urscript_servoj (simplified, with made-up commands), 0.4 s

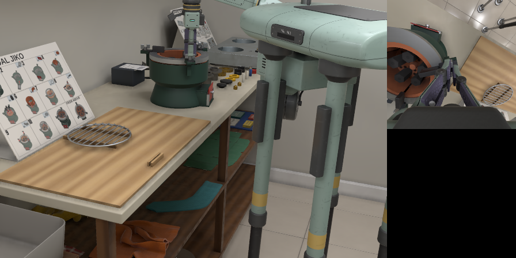R joints 46 123 -72 90 125 -105 168, 679 75 229, -1 0 -100, -92 40 1, 3. Torso joints 601. Base. Camera -941 945 606, 82 -45 -35, -47 -88 3
servoj([0.7944, 2.1474, -1.2636, 1.5744, 2.1754, -1.8274, 2.9316])
rq_move(248)
set_torso([0.601])
set_base([0.000, 0.000, 0.0000])

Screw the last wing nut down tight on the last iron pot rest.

servoj([0.7945, 2.1508, -1.2644, 1.5721, 2.1787, -1.8277, 2.9418])
rq_move(219)
